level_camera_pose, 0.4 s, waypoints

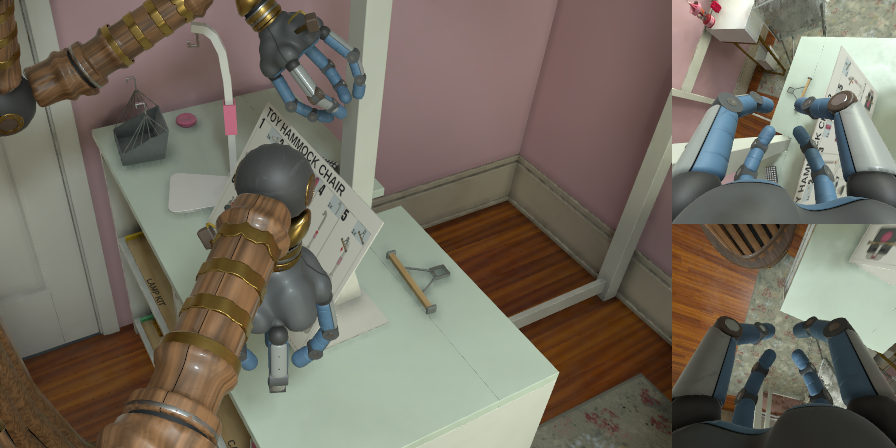R -43 745 605, -1 100 0, 99 1 13, 43, tips 0 -31 178, 31 0 179, 0 31 179, -31 0 179. L 40 664 1103, 69 70 -20, -12 -15 -98, 47, tips 0 34 178, 33 0 179, 0 -33 179, -33 0 178. Base. Camera 1038, 3 65 76, 100 -5 0
R489686401499600500599501513043t500500500i500500500m500500500r500500500 L510666526569570480488485402047t500500500i500500500m500500500r500500500 B500500500

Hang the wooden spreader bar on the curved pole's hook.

R490686401499600500599501514042m500499500r501500500 L523676526559580484500480402042t500498499i497500499m500504499r503500499 B500501500
